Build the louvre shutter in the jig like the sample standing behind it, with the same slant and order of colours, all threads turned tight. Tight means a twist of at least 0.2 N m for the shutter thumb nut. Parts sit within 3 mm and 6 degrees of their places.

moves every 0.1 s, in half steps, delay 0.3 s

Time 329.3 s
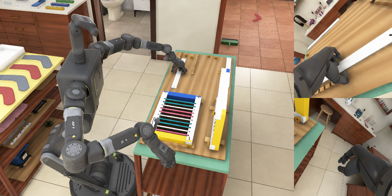C539 R521757450501600500590499457009t515529625i524551626m507555625r490543556l479541551e430704419 L556789684500600500404500527028t516483607i516422608m507456574r490460566l478461559e462716679

hold
Lt500501500
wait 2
Lt500497500i500503500
Lt501495500i501505500
hold
Lt501496500i501505500
Li500505500
hold
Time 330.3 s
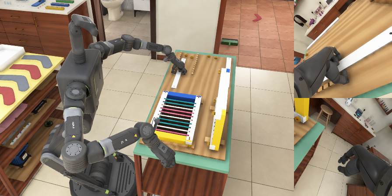C539 R521757450501600500590499457009t515529625i524551626m507555625r490543556l479541551e430704419 L556790684500600500404500527025t516481607i516425607m507456574r490460566l478461559e462717678

Lt500502500i500500501
Lt499500499i500502499r500499499
Lt500497499i501504499m500500497r500500497l501500498
Lt500495499i501505499
L498496499m500500497r500500497l501499497
L498482499t501494499i501506499m500500497r500500497
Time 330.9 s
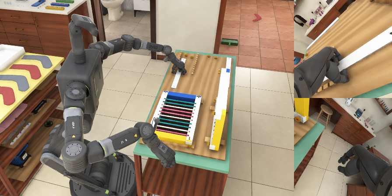C539 R521757450501600500590499457009t515529625i524551626m507555625r490543556l479541551e430704419 L556791684500600500404500527021t517479606i517430607m507456574r490460565l478461559e462717678

L500468500i501507498m500500497r500500497l501500498
L500458500t501494498m500500497r500500497l500500498
L499462497t500494498m500500497r500500497l500500498
L498476499
Lm500500497r500499498l500499498
